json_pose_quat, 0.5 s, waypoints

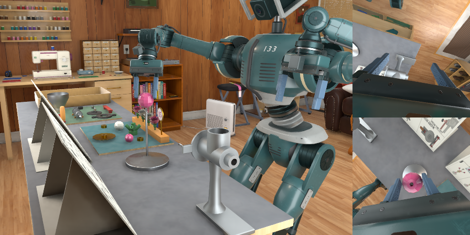R 513 -126 253, 23 32 -92, 82 -58 0, 54. L 289 330 288, 20 0 -98, 0 100 0, 110. Base. Camera 1013 921 467, -50 -83 -25, -86 51 0
{"right": {"position": [0.513, -0.126, 0.253], "rotation": [0.090, -0.870, -0.450, -0.179], "gripper": 0.054}, "left": {"position": [0.289, 0.330, 0.288], "rotation": [0.101, 0.001, 0.995, 0.000], "gripper": 0.110}, "base": [0.000, 0.000, 0.000]}

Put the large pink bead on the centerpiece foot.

{"right": {"position": [0.513, -0.126, 0.242], "rotation": [0.091, -0.870, -0.450, -0.180], "gripper": 0.044}, "left": {"position": [0.289, 0.329, 0.288]}}
